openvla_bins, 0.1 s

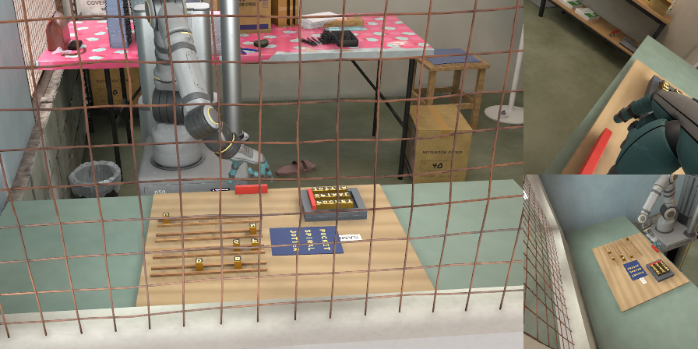R -26 12 1509, 0 74 67, 100 -5 6, 61, tips 12 -10 103, 13 89 104, 6 37 62. Base. Camera 743, -1 -89 -45

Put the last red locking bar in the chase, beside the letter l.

128 133 131 128 128 128 192 128 128 128 128 128 128 128 128 128 128 128 128
